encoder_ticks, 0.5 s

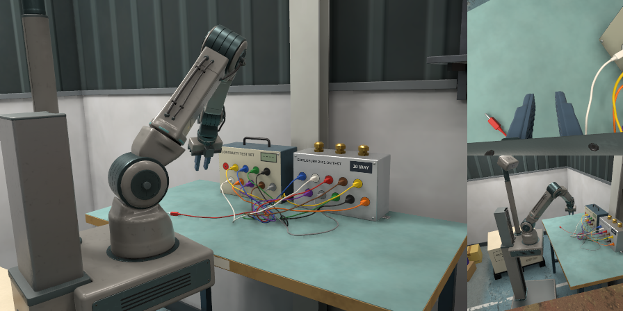R joints 11 38 57 110 -26 25 -21, 483 357 156, 12 49 -86, 97 -24 0, 24. Torso joints 573. Base. Camera -335 -818 450, 63 76 -18, 77 -64 -4
2169,2477,2694,3303,1752,2330,1807,24,573,0,0,2048

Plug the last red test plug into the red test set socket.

2290,2624,2873,3339,1692,2485,1501,24,573,0,0,2048
